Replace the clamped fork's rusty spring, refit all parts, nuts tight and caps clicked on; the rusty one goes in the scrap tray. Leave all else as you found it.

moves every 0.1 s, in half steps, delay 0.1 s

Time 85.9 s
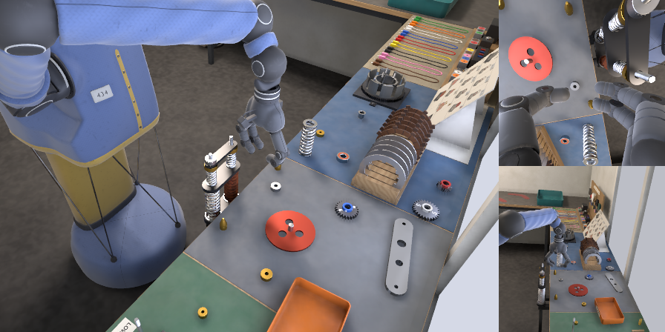C544 R514662430501600499444501583038t500469659i515529660m485529660e415557389

R458470494500584503500e462480493
R456468495498586501500e464484489
R458472494498584501500e459478496
R458472491501584502500e458478494
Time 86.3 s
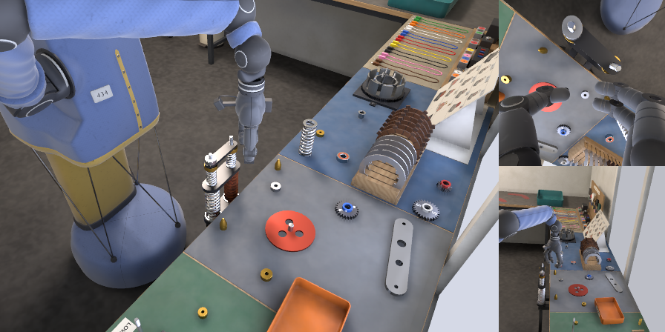C544 R505656428500600499507501600038t500469659i515529660m485529660e406554386

R458470494501584502500e454474499
R457470492500584500500e455480496
R456470495498584501500e458486494
R458470494500586500500e454480499
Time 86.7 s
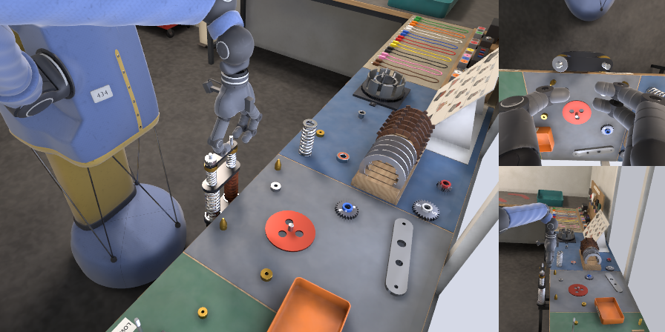C544 R495650426500600500566500575038t500469659i515529660m485529660e395548385

R458472494500586500500e455486493
R455474493500588500500e452482499
R458498491500582500500e460494490
R464526495500572500500e478520471
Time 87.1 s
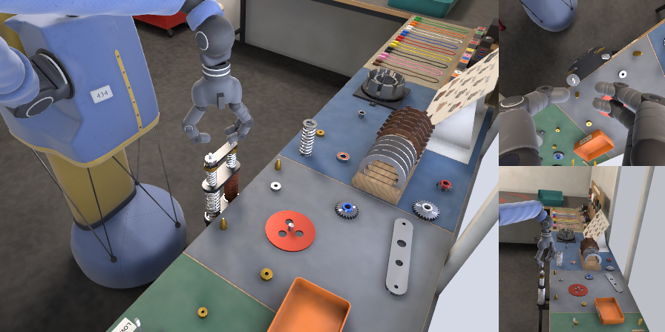C544 R486645424501600500598499519038t500469659i515529660m485529660e384543385

R478556497501544502500e502536463
R493570500501516502500e518538467
R500562503498504501500e522532476
R498538504e512522483
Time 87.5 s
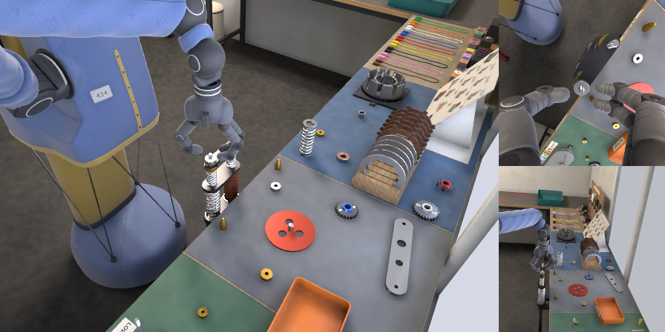C544 R482658423500600500600500491038t500469659i515529660m485529660e383549379

R496516505e503512490
R498502504
hold
hold
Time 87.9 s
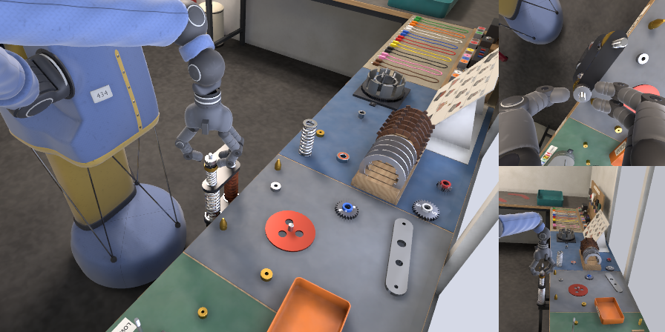C544 R481662423500600500600500491038t500469659i515529660m485529660e384551377

hold
Rt500505500i500495500m500495500
hold
Ri500495500m500495500
Rt500503500i500495500m500495500
Ri500495500m500495500
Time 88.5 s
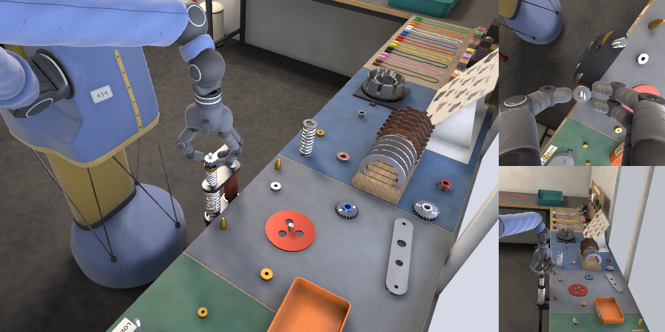C544 R482662423500600500600500491029t500473659i515525660m485525660e384551377

Rt500503500i500495500m500495500
Rt500498500i500495500m500495500
Ri500495500m500495500
Ri500500499m500495500
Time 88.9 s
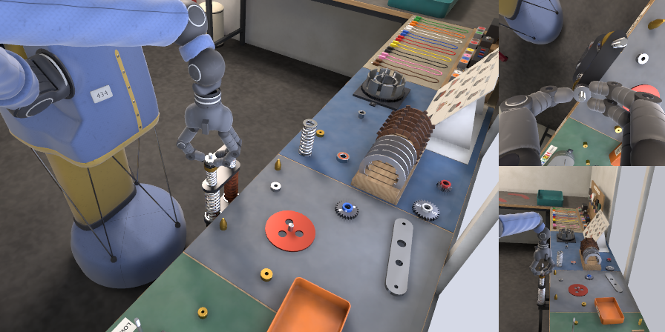C544 R481662423500600500600500491022t500475659i515520660m485519660e384551377

Rt500506498i500497498m500497498
Rt500511495i500494496m500494496
Rt500515493i500490495m500491494
R500498503500488500500t500510495i500492496m500492495
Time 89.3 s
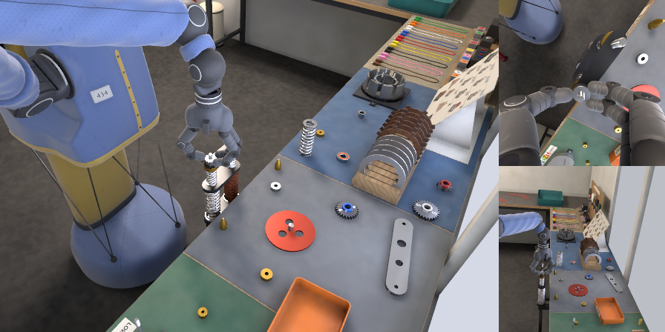C544 R482662423500600500600500491020t500475658i515519660m485518660e384551377

R500498503500466500500t500508497m500493496
R500498503500442500500e496492505
R498498501500420500500t500508496m500492495
R498498501500408500500t500510495i500490495m500491495e496486511
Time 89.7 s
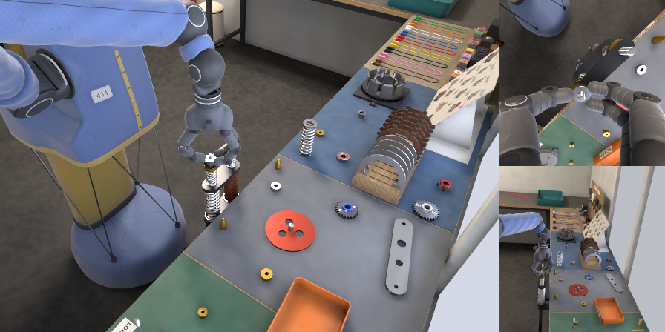C544 R482662423500600500599500516019t500476658i515519660m485518660e384550378

R498498501500408500500t500512494i500489494m500489494
R500498503500408500500e496484515
R501498502500406500500t500511495
R500498500500406500500e498484517
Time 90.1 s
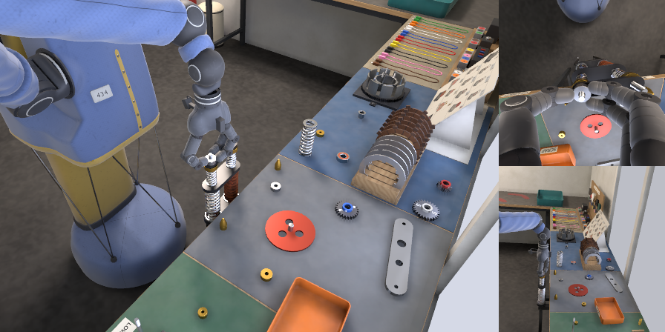C544 R482662423500600500565500576019t500477658i515519660m485518660e383546381

R500498500500406500500
R501498502500406500500e499484518
R501498502500406500500
R501498502500406500500e500482520
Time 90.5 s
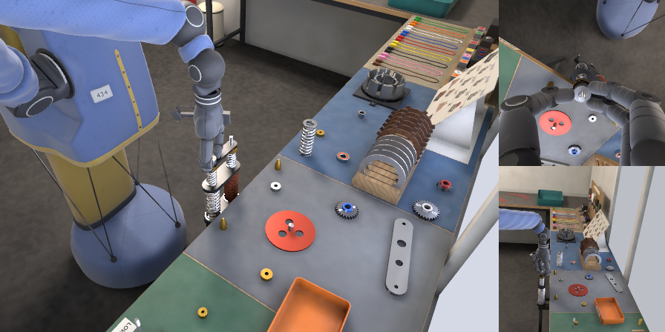C544 R482662423500600501499499600019t500477658i515519660m485518660e382543385

R501498502500408500500
R501498502500406500500
R501498502500404500500e497482522
R501498502499402498500
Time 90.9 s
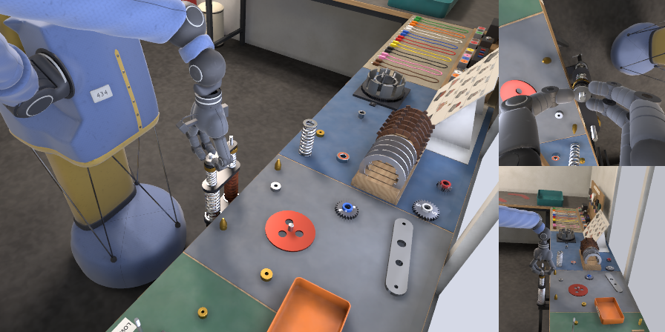C544 R482662423500600501433499574019t500477658i515519660m485518660e381539389

R501498502499402498500e498480524
R501498502500404500500
R501498502500402500500e499482526
R501498502502402499500
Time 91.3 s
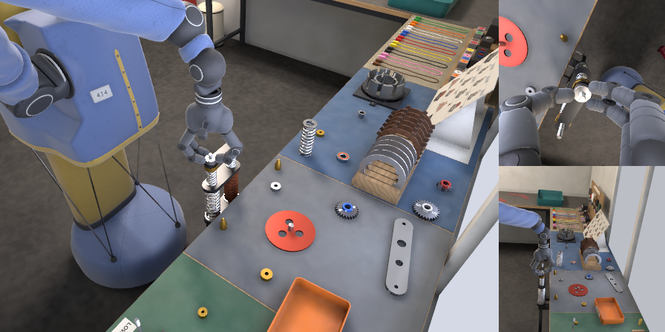C544 R482662423499600500400499509019t500477658i515519660m485518660e381534395

R502498503502402499500e496482525
R502498503500402500500
R502498503499402498500
R502498503502400499500e496482525
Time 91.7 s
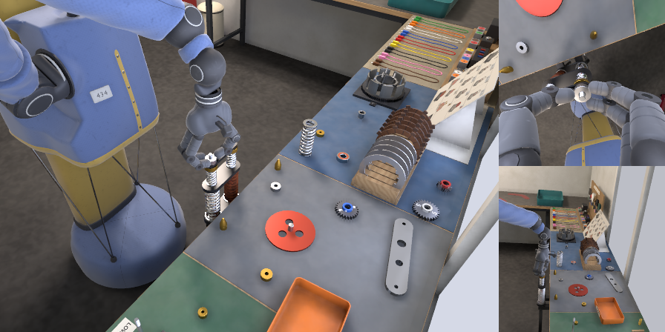C544 R482662423499600500421499438019t500477658i515519660m485518660e380529402

R502498503502402499500
R502498503502402499500
R501498504502402499500e500482530
R501498504500402500500
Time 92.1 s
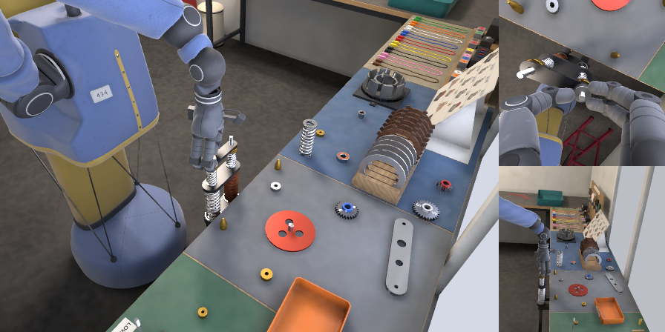C544 R482661423500600500485500401019t500477658i515519660m485518660e379525408

R501498504500404500500
R501498504502428499500
R501498504502466499500
hold
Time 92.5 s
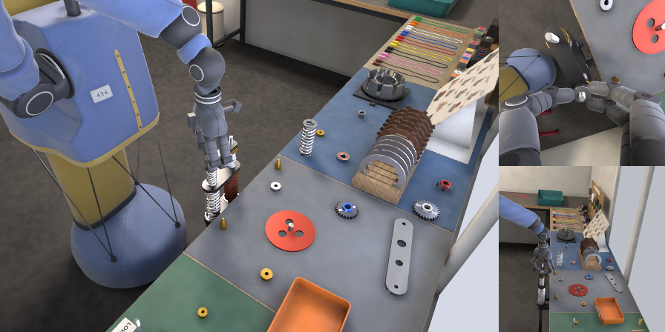C544 R482661423500600500550500413019t500477658i515519660m485518660e379522415

hold
R501498504500504500500t500508497i500491495m500491495
R501498504500510500500t500503499i500497499m500497499e505516474
R501498504500526500500t500499500i500501500m500501500e504532442
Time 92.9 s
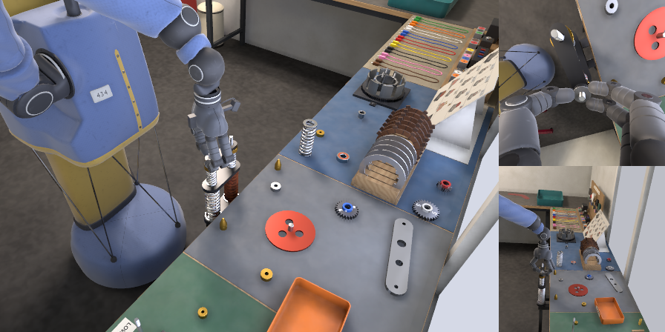C544 R482661423500600500553500415019t500477658i515519660m485518660e379521415

R501498504500544500500t500498500i500502500m500502500e506548418
R502500503500568500500t500496500i500504500m500503500e511570394
R502500503500590500500t500495500i500505500m500504500e511566412
R500498503500598500500t500497500i500505500m500507499
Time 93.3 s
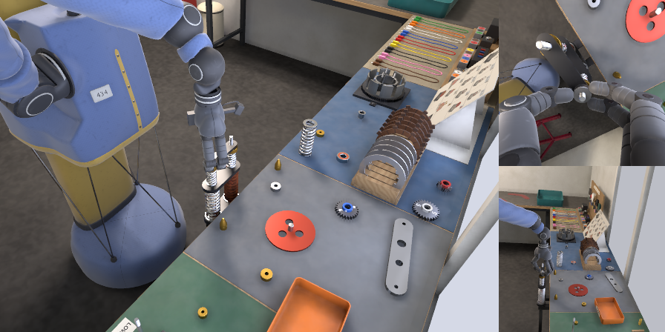C544 R482661423500600500523500403023t500475658i515521660m485521661e380531398

R499496506498598501500t500499500m500505499
R499496506498598501500
R502498503498596501500e509520478
R501500502500596500500
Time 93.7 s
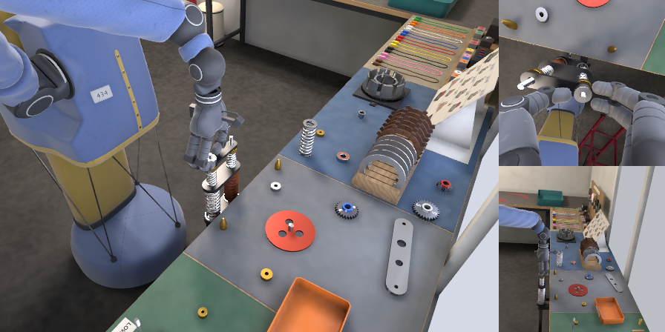C544 R482661423500600500449500414032t500472658i515526660m485526660e381539389

R500500503500594500500e506520478
R498498501500594500500m500499500
R500496503498594501500
R500498503498592501500e508520481
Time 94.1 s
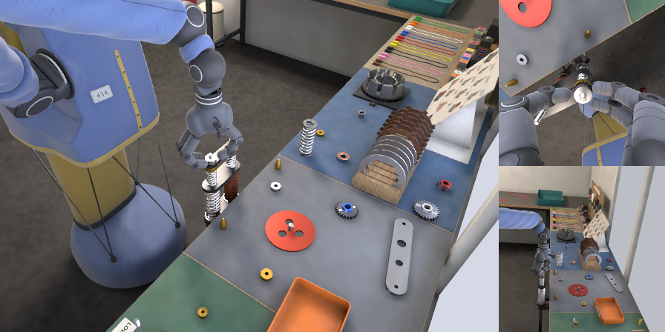C544 R482662423500600500405500470032t500472658i515526660m485527660e382543385

R500498503498592501500
R498498501500594500500e504520482
R498500501500592500500
R498498501498594501500
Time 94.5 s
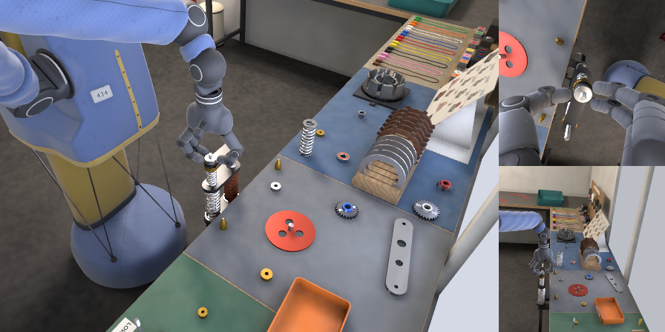C544 R482662423500600500408500540031t500472658i515526660m485526660e383547381

R500498503498594501500e506518485
R500498503500592500500
R498498504500592500500e505518484
R500498503498592501500
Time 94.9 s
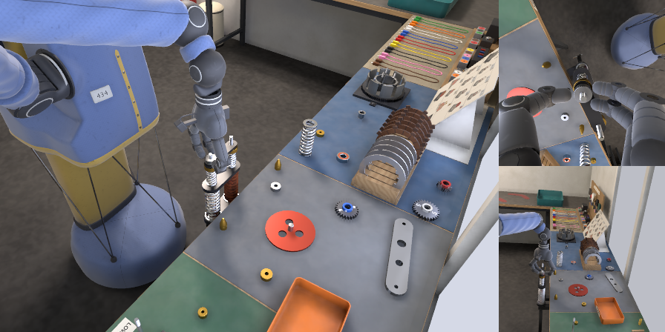C544 R482662423500600500458499591031t500472658i515526660m485526660e384551377

R500498503498594501500
R500498503500594500500e504520485
R498498501500592500500
R498498504497592500500
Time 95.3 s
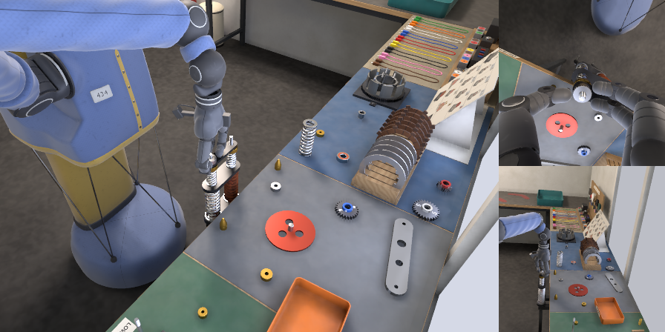C544 R482662423500600501528500596031t500472658i515526660m485526660e385554375

R498498504498594501500e506516488
R500498503500592500500
R500496503500594500500e503518488
R498498504500594500500
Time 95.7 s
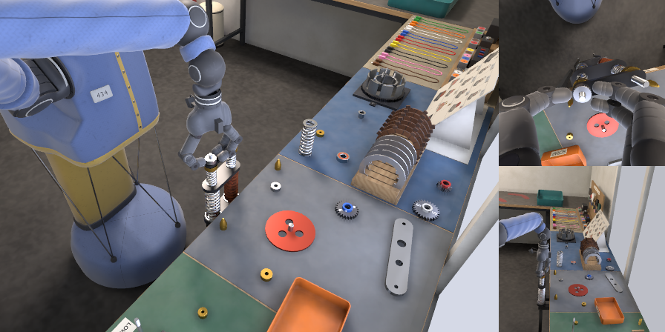C544 R482662423500600500584500554031t500472658i515526660m485526660e386558372

R498498504500564500500
R500498503500526500500
hold
hold
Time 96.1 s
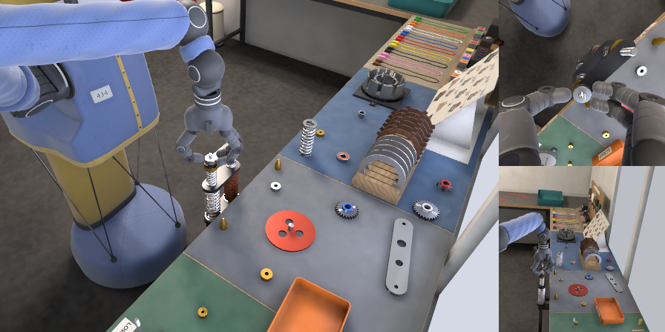C544 R482662423500600501600500509031t500472658i515526660m485526660e387560370

Rt500505500i500495500m500495500
R500498503
Rm500495500
Rt500498500i500495500m500495500
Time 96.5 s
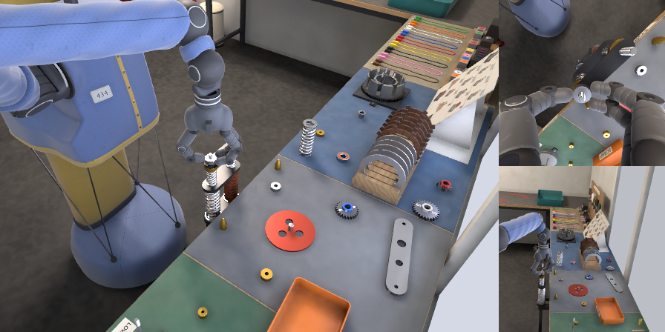C544 R481662423500600501600500509024t500475658i515522660m485522660e387560370

Ri500495500m500495500
Ri500495500m500495500
Rt500501500i500500499m500500499
Rt500505499i500499499m500499499
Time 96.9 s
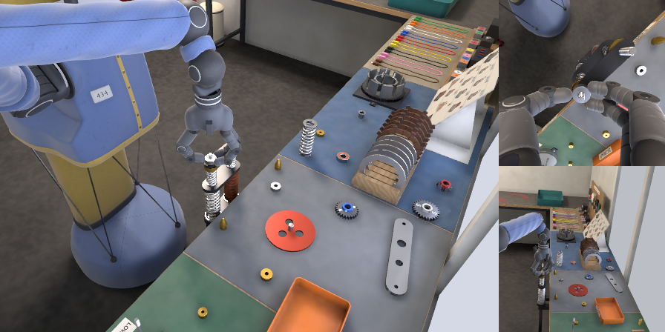C544 R482662423500600501600500509022t500473658i515518660m485518660e387560370

Rt500508498i500497498m500497498
Rt500505498
R500498503498494501500t500505498i500495498m500495498e496488508
R500498503498472501500e489464526
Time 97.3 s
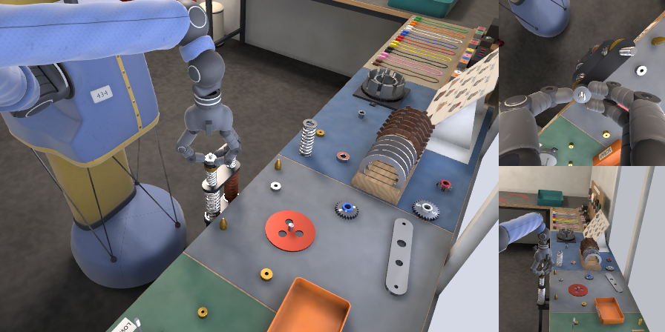C544 R482662423500600501599500510020t500476658i515519660m485518660e387560370

R500498503500448500500t500506498i500494498e488466524
R500498503500426500500m500495498
R498498501500412500500t500507497i500493497m500494497e494486509
R498498501500408500500m500493497
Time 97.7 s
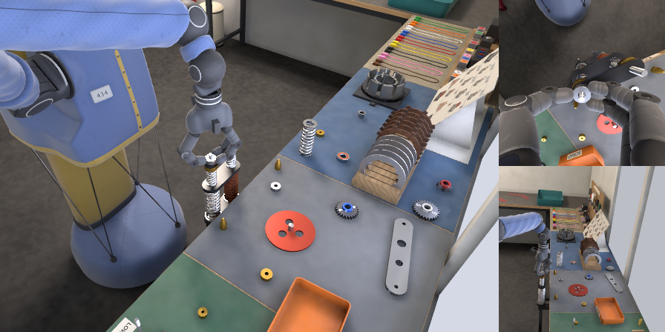C544 R482662423500600500585500552020t500476658i515519660m485518660e385554375

R498498501500408500500e496486511
R501498502500410500500
R500498500500412500500
R500498500500412500500
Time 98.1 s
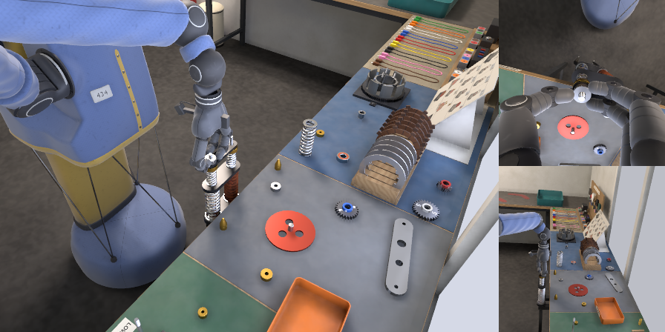C544 R482662423500600500531500595020t500476658i515519660m485518660e384550378

R500498500500410500500
R500498500500408500500
R501498502500408500500
R501498502500408500500e495486514
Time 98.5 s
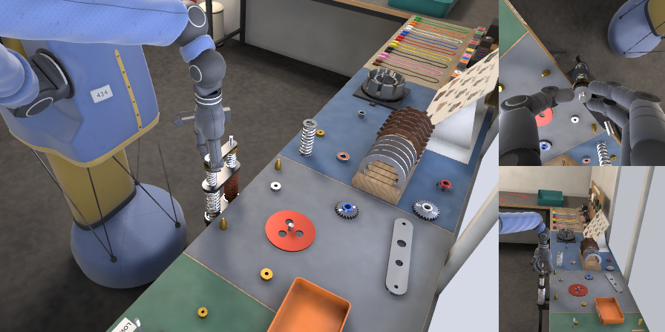C544 R482662423500600500463499593020t500477658i515519660m485519660e384548379

R501498502499406498500
R501498502499406498500e495482516
R501498502500408500500
R501498502500406500500e496484515
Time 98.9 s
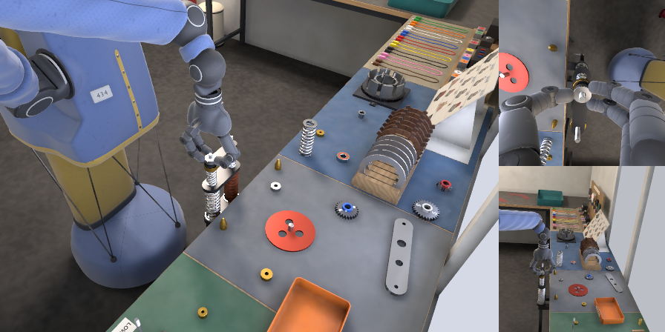C544 R482662423500600500411500545020t500477658i515519660m485519660e383545383

R501498502502406499500
R501498502502406499500e495484516
R501498502499406498500
R501498502499406498500
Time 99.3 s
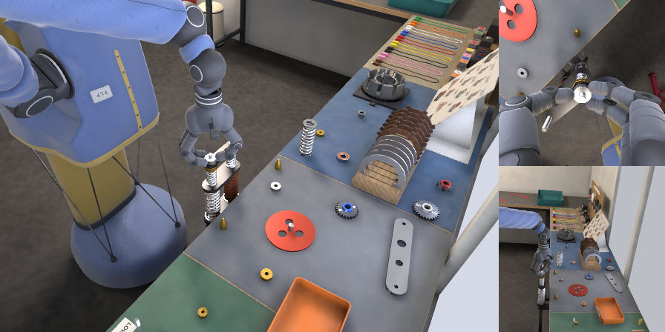C544 R482662423499600500403499475020t500477658i515519660m485519660e382541387

R501498502502404499500e496484518
R501498502502404499500
R501498502500402500500
R501498502500400500500e498482524
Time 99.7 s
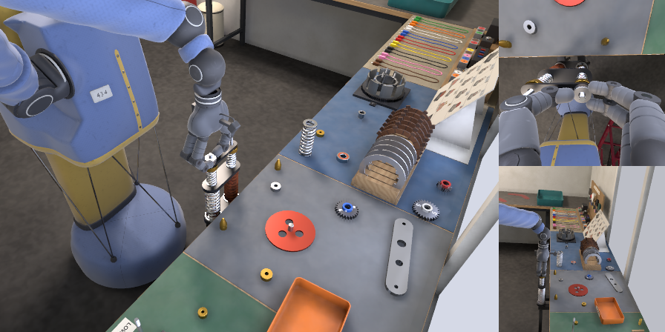C544 R482662423500600500445500416020t500476658i515519660m485518660e381536392

R502498503502402499500
R502498503502404499500e496484521
R501498502502402499500
R501498504502406499500e498482524
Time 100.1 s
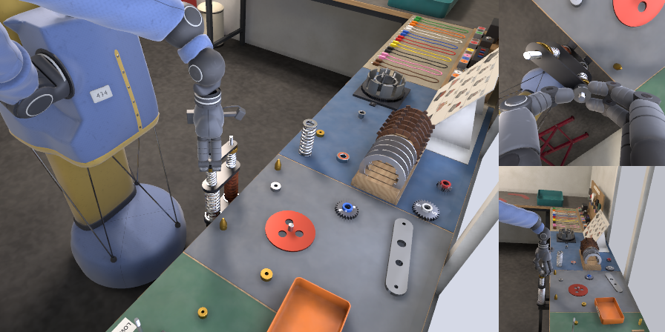C544 R481662423500600500517500401020t500476658i515519660m485518660e380532398

R501498504500434500500
R501498504500476500500
hold
R501498504500500500500
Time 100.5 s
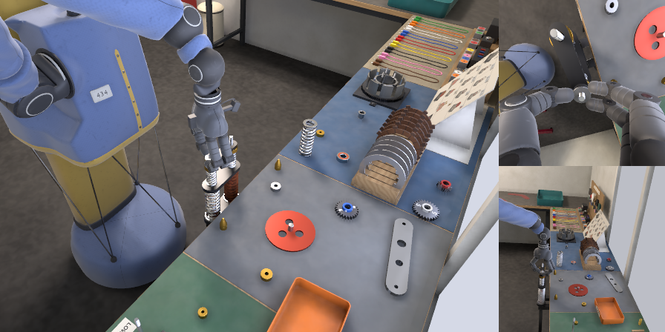C544 R482662423500600500553500415020t500476658i515519660m485518660e379528402

hold
Rt500506498i500494498m500494498
R501498504500504500500t500502499i500497499m500498499e504512485
R501498504500510500500t500499500i500501500m500501500e504520475
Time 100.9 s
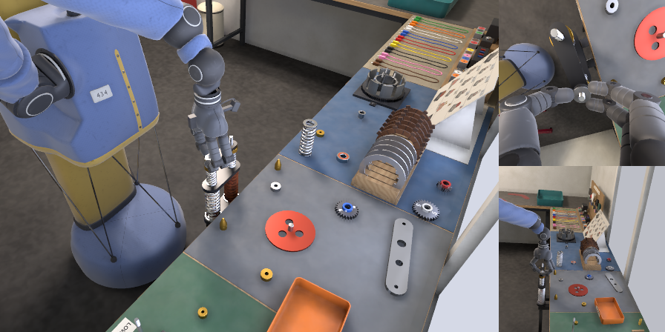C544 R482662423500600500553500415020t500476658i515519660m485518660e379528402

R501498504500522500500t500498500i500502500m500502500e507534455
R501498504500538500500t500497500i500504500m500503500e509538448
R501500502500562500500t500496500i500505500m500504500
R501498504500584500500t500496500i500505500m500506500
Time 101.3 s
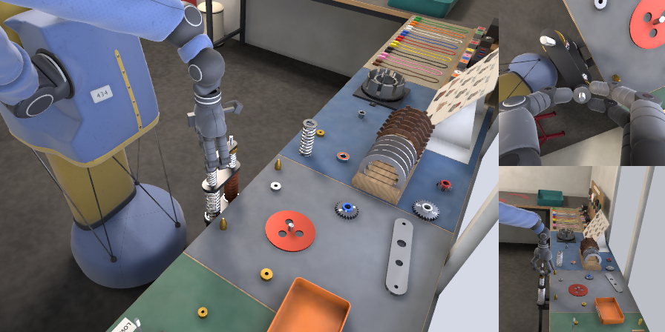C544 R482662423500600500533500406025t500473658i515521660m485521660e380534395

R501496504500594500500t500499500i500504500
R500498503498594501500t500501500e508520477
R500500503498592501500
R501498504500594500500e507520480
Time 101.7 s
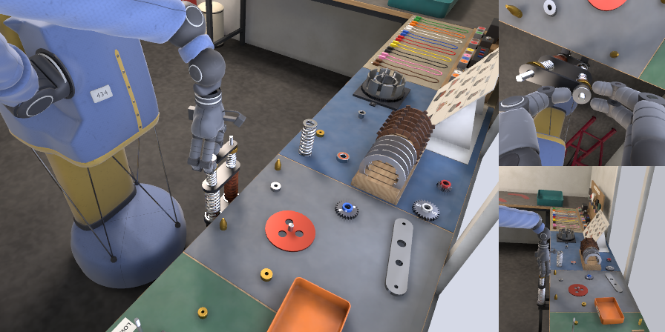C544 R482662423500600500464500407032t500472658i515526660m485526661e381539389

R500498503500596500500
R498498501498596501500
R500498503498594501500e506520481
R501498502500594500500
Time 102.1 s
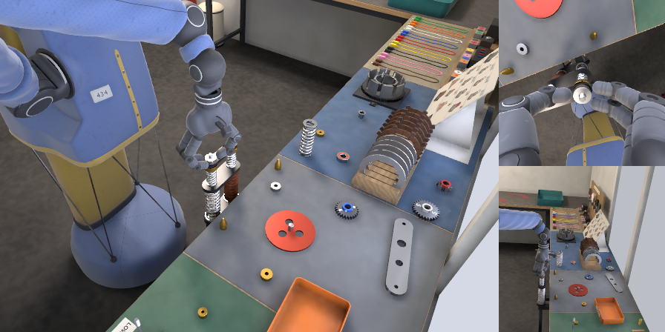C544 R482662423500600500411500455031t500472658i515526660m485526661e382543384

R500496503499594498500e504520482
R498498501498594501500
R500498503498594501500e508520484
R500500503498596501500
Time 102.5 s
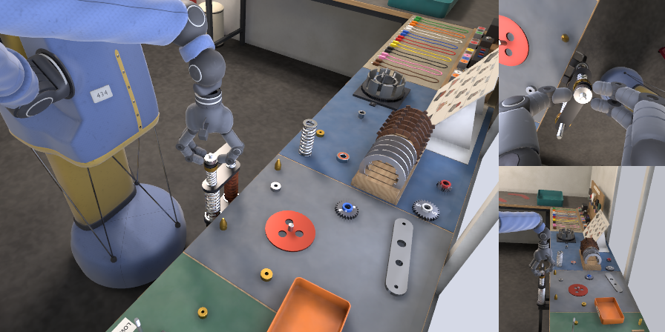C544 R482662423500600500403500525031t500472658i515526660m485526661e383547381

R500498503500596500500e504518482
R498498501500592500500
R500496503500592500500
R500498503498594501500e506520485
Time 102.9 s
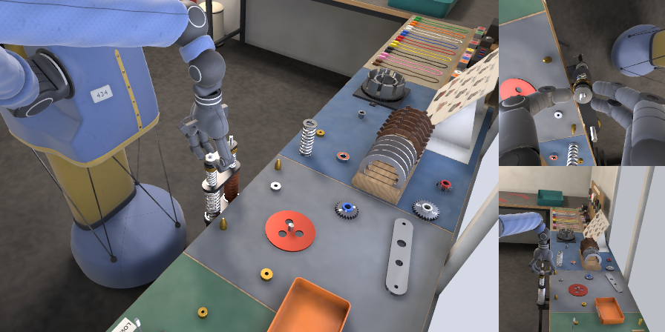C544 R482662423500600500445500583031t500472658i515526660m485526661e384551377

R500498503498596501500
R498498504498594501500e503516488
R497498502500594500500
R498498504500594500500e504518485
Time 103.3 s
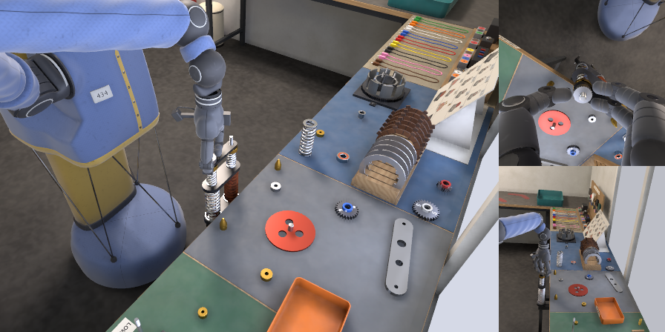C544 R482662423500600500514500599031t500472658i515526660m485526661e385555374

R500498503498596501500
R501496504498596501500e506516488
R500498503500594500500
R497498502500594500500e502518486
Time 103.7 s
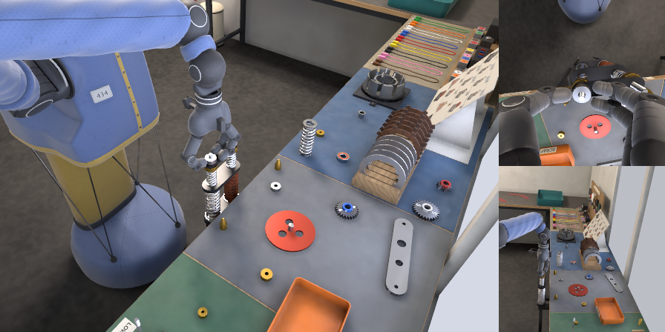C544 R482662423500600500577500564031t500472658i515526660m485526661e387558372

R500498503499594498500
R501498504497594500500e506516491
R498498504498592501500
R499498506500588500500e501506494
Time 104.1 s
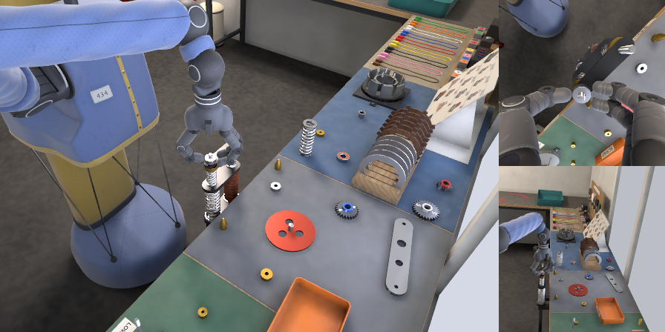C544 R482662423500600500600500497031t500472658i515526660m485526661e387561370

R500498503500560500500e496494501
R500496503500524500500
hold
R500498503
